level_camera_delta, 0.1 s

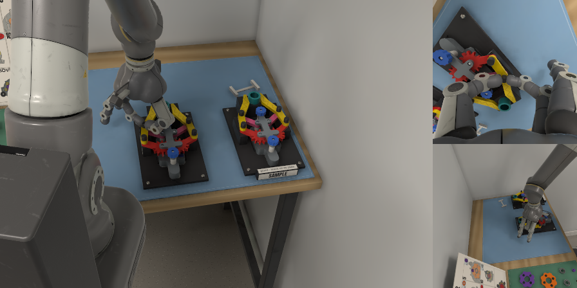R -130 797 841, 0 100 -2, -86 1 52, 6, tips 0 -17 157, 30 95 176, 0 12 160, -30 102 174. Base. Camera 1658, 4 71 70, 100 -5 0

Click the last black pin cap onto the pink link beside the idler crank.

R499506499500500500494t500502499i500500500m500495498r500502499 B500500500
